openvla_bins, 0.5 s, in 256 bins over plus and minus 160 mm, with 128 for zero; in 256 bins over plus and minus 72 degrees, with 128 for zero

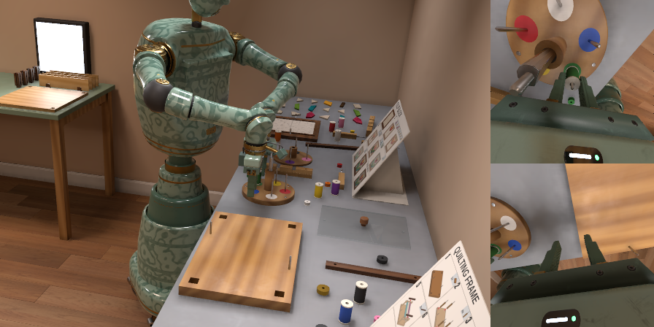R 20 78 1577, -6 93 37, -15 36 -92, 45. L 44 30 1827, -6 92 39, -100 -4 -7, 25. Base. Camera 778, 6 -92 -38

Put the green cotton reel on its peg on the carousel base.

128 128 128 128 128 128 104 128 129 128 128 128 128 94 128 128 128
